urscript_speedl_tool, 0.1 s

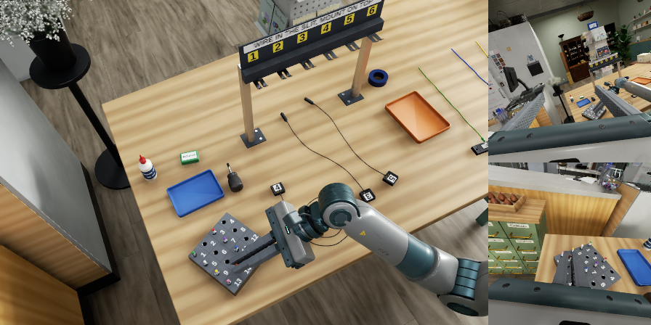R -74 862 279, -79 55 -25, -30 1 95, 8. L -85 530 -51, -24 7 97, 96 19 22, 128. Camera 1732, -6 85 53, 100 7 0

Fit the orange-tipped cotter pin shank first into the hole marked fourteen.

speedl(in_tool([-0.011, 0.003, 0.001, 0.00, 0.00, 0.00]), a=5) # right
rq_move(243) # right
speedl(in_tool([0.000, 0.000, 0.000, 0.00, 0.00, 0.00]), a=5) # left
rq_move(0) # left
